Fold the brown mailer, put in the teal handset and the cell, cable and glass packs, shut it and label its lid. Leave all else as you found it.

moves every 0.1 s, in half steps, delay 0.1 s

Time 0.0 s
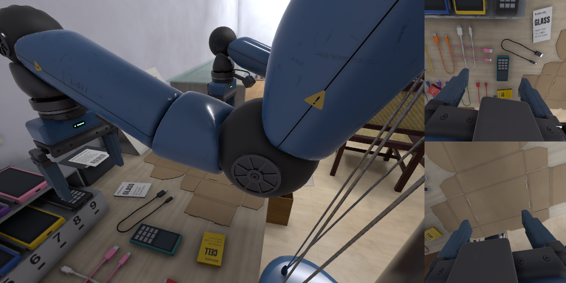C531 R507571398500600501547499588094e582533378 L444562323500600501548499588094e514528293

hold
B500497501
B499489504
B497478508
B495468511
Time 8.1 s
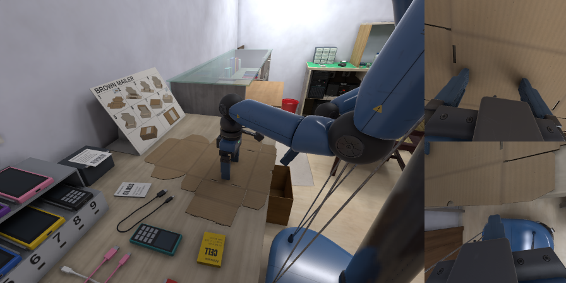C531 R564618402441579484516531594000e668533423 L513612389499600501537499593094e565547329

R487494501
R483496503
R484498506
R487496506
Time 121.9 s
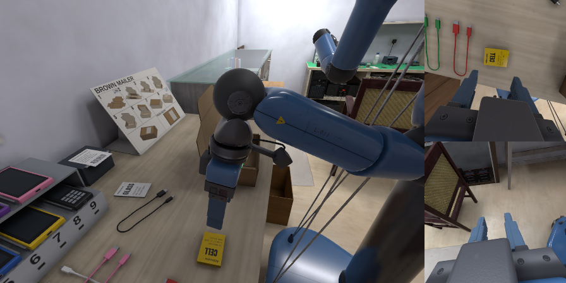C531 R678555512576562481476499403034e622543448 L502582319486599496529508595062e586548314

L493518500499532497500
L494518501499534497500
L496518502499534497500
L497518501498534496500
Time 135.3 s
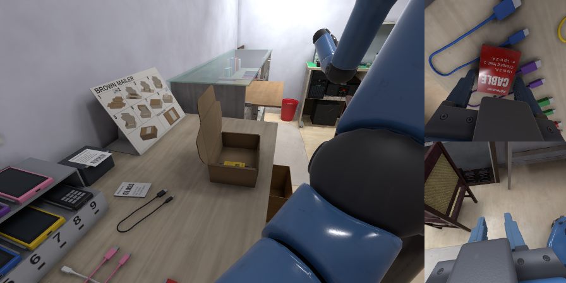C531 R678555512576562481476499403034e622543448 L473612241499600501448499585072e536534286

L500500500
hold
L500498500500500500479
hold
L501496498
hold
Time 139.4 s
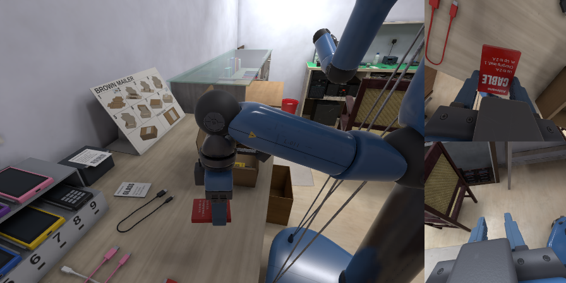C531 R678555512576562481476499403034e622543447 L503591330499600500503500600056e580549315

L527498594502518501500
L524500595503514499500
L524498598503510499500
L524496598503510499500
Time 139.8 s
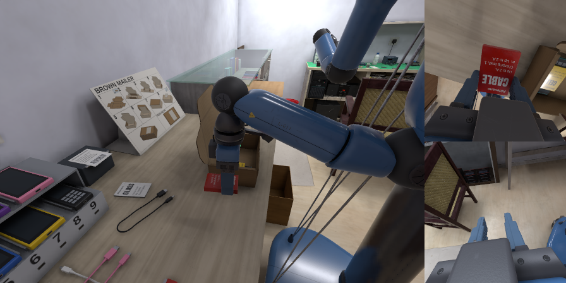C531 R678555512576562481476499403034e622543447 L509591351499600500515500599056e579549314

L524496595501508498500
L524498595501506498500
L524502595
L522504594
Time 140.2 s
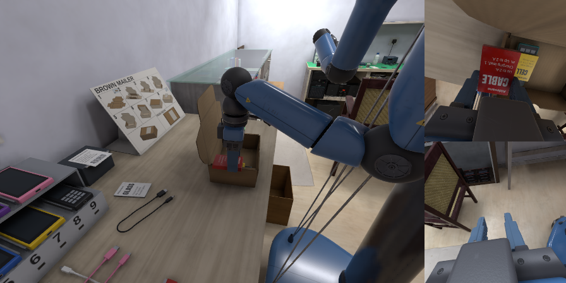C531 R678555512576562481476499403034e622543447 L515590374499600500522500598056e571548321

L522504591
L523504592
L525508593
L523526585
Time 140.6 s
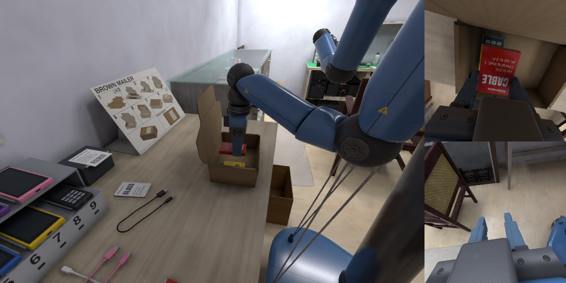C531 R678555512576562481476499403034e622543447 L520592392500600500522500598056e567547329

L520548571
L517570550
L515580529
L507560512
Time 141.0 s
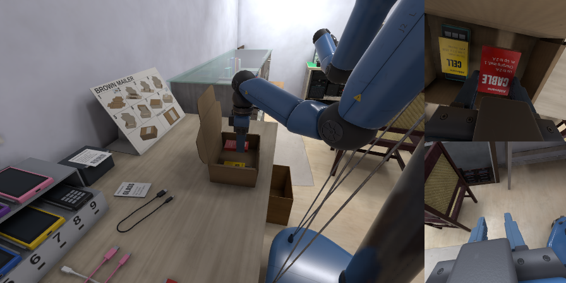C531 R678555512576562481476499403034e622543447 L525602407500600500522500598056e564545338

L499534502
L497516501
L497510501
hold
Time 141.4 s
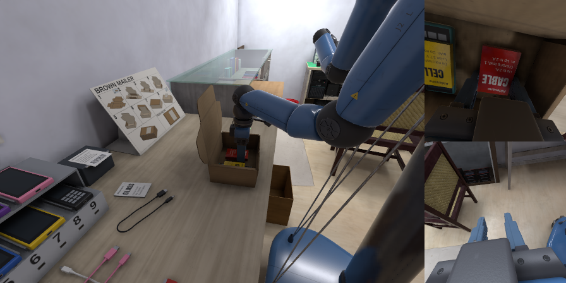C531 R678555512576562481476499403034e622543447 L525611409500600501522499598056e564545339

hold
hold
L498506499
L498508499
hold
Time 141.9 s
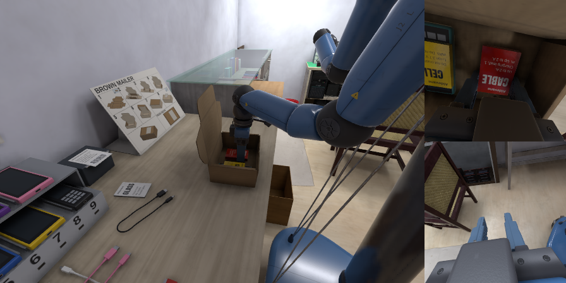C531 R679555512576562481476499403034e622543447 L525611409500600501522499598056e564545339

hold
hold
R476496508499484502496 L498508499500500500514
R452494514498470506500
R442494519497464508500
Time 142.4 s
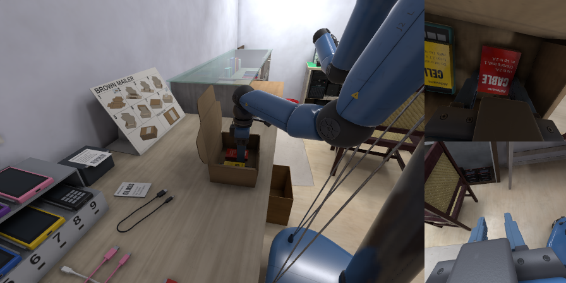C531 R675555513577563487485498401034e620544444 L525611409500600501522499598056e564545339

R442496522497464508506 L497504498
R445496521496464507500 L496472499
R445496521496464507500 L495442497
R445498519497464508500 L491434489
